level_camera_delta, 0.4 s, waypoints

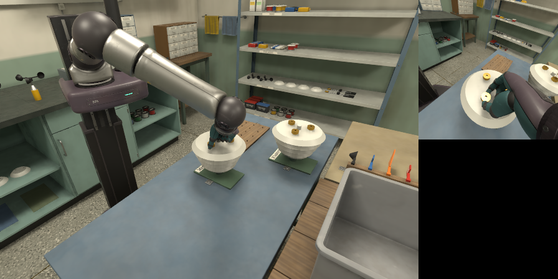R -2 415 664, -38 91 19, 39 -3 92, 7, tips 14 34 124, 15 67 125, 7 44 66, -10 40 59, -21 40 54. Base. Camera 577, -1 51 86, 100 3 0

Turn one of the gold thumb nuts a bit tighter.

R499501502501537499493t507537481i506464483m500500497r500500499l500501498 B500500500
